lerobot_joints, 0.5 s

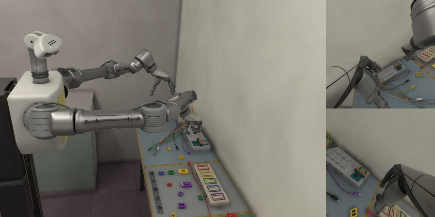R joints 89 24 -80 60 -118 63 -119, 766 41 165, 0 0 -100, 100 1 0, 9, tips 17 33 123, 18 69 123, 7 47 80, -11 44 71. L joints 63 60 -39 124 59 -97 66, 636 222 335, 0 0 -100, -100 0 0, 104, tips 9 10 133, 25 -112 135, 7 -113 135, -11 -113 131. Torso joints 748. Base. Camera 282 -1137 901, 23 87 -42, 97 -23 5
{"right_j1.pos": 88.9, "right_j2.pos": 24.1, "right_j3.pos": -80.1, "right_j4.pos": 60.1, "right_j5.pos": -117.8, "right_j6.pos": 63.3, "right_j7.pos": -118.6, "right_grip.pos": 9, "right_thumb_x.pos": 16.7, "right_thumb_y.pos": 32.5, "right_thumb_z.pos": 122.5, "right_index_x.pos": 18.4, "right_index_y.pos": 69.2, "right_index_z.pos": 123.5, "right_middle_x.pos": 6.6, "right_middle_y.pos": 46.9, "right_middle_z.pos": 80.2, "right_ring_x.pos": -10.7, "right_ring_y.pos": 43.6, "right_ring_z.pos": 71.1, "left_j1.pos": 62.6, "left_j2.pos": 59.8, "left_j3.pos": -39.4, "left_j4.pos": 123.9, "left_j5.pos": 59.0, "left_j6.pos": -97.2, "left_j7.pos": 66.0, "left_grip.pos": 100, "left_thumb_x.pos": 8.8, "left_thumb_y.pos": 9.9, "left_thumb_z.pos": 133.1, "left_index_x.pos": 24.9, "left_index_y.pos": -112.5, "left_index_z.pos": 134.8, "left_middle_x.pos": 6.5, "left_middle_y.pos": -112.6, "left_middle_z.pos": 135.3, "left_ring_x.pos": -11.3, "left_ring_y.pos": -113.2, "left_ring_z.pos": 131.3, "t1.pos": 747.8, "forward.pos": 0.0, "left.pos": 0.0, "turn_left.pos": 0.0}

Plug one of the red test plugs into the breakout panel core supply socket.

{"right_j1.pos": 88.9, "right_j2.pos": 23.7, "right_j3.pos": -80.1, "right_j4.pos": 59.6, "right_j5.pos": -117.8, "right_j6.pos": 63.4, "right_j7.pos": -118.8, "right_grip.pos": 9, "right_thumb_x.pos": 16.3, "right_thumb_y.pos": 32.7, "right_thumb_z.pos": 122.5, "right_index_x.pos": 18.2, "right_index_y.pos": 68.7, "right_index_z.pos": 123.4, "right_middle_x.pos": 6.6, "right_middle_y.pos": 47.1, "right_middle_z.pos": 80.4, "right_ring_x.pos": -10.7, "right_ring_y.pos": 43.6, "right_ring_z.pos": 70.6, "left_j1.pos": 62.3, "left_j2.pos": 60.0, "left_j3.pos": -39.2, "left_j4.pos": 123.8, "left_j5.pos": 59.0, "left_j6.pos": -96.8, "left_j7.pos": 65.7, "left_grip.pos": 100, "left_thumb_x.pos": 8.8, "left_thumb_y.pos": 9.9, "left_thumb_z.pos": 133.1, "left_index_x.pos": 24.9, "left_index_y.pos": -112.5, "left_index_z.pos": 134.8, "left_middle_x.pos": 6.5, "left_middle_y.pos": -112.6, "left_middle_z.pos": 135.3, "left_ring_x.pos": -11.3, "left_ring_y.pos": -113.2, "left_ring_z.pos": 131.3, "t1.pos": 747.7, "forward.pos": -13.5, "left.pos": -42.9, "turn_left.pos": -3.3}
